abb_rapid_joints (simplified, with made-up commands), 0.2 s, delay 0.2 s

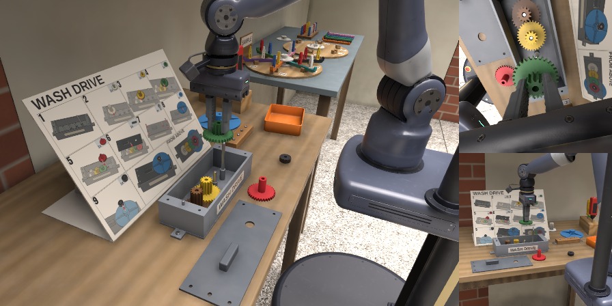R joints -36 30 84 0 66 -54, 426 267 175, 0 0 -100, 100 0 0, 22. Torso joints 496. Base. Camera 154 855 493, 33 -79 -51, -91 -41 4
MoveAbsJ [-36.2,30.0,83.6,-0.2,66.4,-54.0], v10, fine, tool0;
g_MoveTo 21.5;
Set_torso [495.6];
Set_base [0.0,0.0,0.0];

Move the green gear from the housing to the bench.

MoveAbsJ [-37.3,22.5,95.2,-0.2,62.4,-52.8], v300, fine, tool0;
g_MoveTo 0.4;
